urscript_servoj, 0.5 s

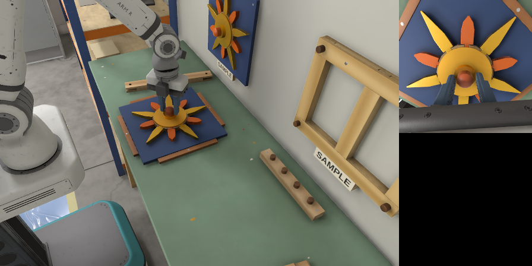R joints 11 16 124 0 40 -51, 468 -83 57, -1 0 -100, 63 -78 -1, 35. Torso joints 449. Camera 192 -730 639, 36 61 -70, 86 -51 0
servoj([0.2007, 0.2849, 2.1631, -0.0027, 0.6992, -0.8816])
rq_move(174)
set_torso([0.449])

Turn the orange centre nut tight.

servoj([0.2012, 0.2847, 2.1636, -0.0011, 0.6985, -1.9770])
